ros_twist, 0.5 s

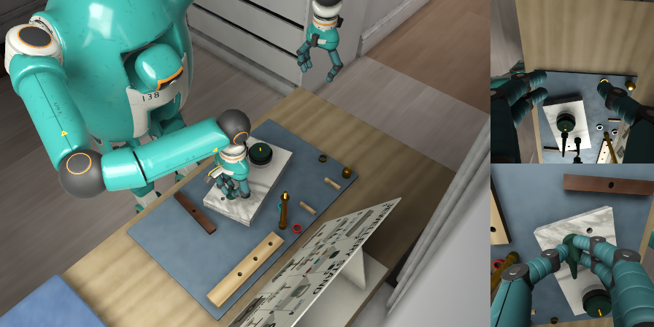R 446 -58 115, -8 0 -100, -100 -1 8, 4, tips 0 -11 145, 12 9 146, -12 11 146. L 399 336 222, 0 0 -100, 100 1 0, 59, tips 0 39 145, 12 -38 146, -12 -38 147. Base. Camera 915 -479 980, -45 45 -77, 73 69 -2

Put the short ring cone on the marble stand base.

right_twist: {linear: {x: -0.061, y: 0.005, z: -0.048}, angular: {x: 0.00, y: 0.00, z: -0.02}}
right_gripper: {position: 0.000}
right_thumb: {thumb_x: 0.000, thumb_y: -0.002, thumb_z: 0.000}
right_index: {index_x: 0.000, index_y: 0.000, index_z: 0.000}
right_middle: {middle_x: 0.000, middle_y: 0.002, middle_z: 0.000}
left_twist: {linear: {x: 0.000, y: 0.000, z: 0.000}, angular: {x: 0.00, y: 0.00, z: 0.00}}
left_gripper: {position: 0.060}
left_thumb: {thumb_x: 0.000, thumb_y: 0.000, thumb_z: 0.000}
left_index: {index_x: 0.000, index_y: 0.000, index_z: 0.000}
left_middle: {middle_x: 0.000, middle_y: 0.000, middle_z: 0.000}
cmd_vel: {linear: {x: 0.000, y: 0.000}, angular: {z: 0.000}}
